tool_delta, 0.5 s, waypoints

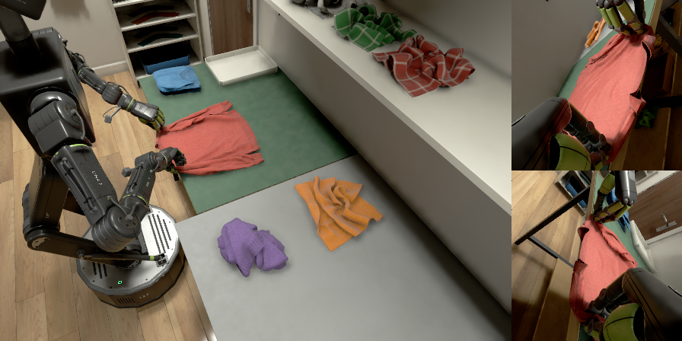R -301 973 844, 33 93 15, -14 -11 98, 0, tips 16 40 125, 23 52 126, 4 50 125, -13 53 123, -29 54 111. L -406 976 1068, 33 93 13, -89 27 36, 0, tips 17 -40 123, 23 -46 124, 5 -47 125, -13 -47 122, -28 -49 109. Base. Camera 1803, 0 76 65, 100 0 0

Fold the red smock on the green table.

R500500500500500500563t499467499i498533499m500535500r500534499l502533499 L500500500500500500500t502480492i496512494m500507496r500500500l500500500 B500500500
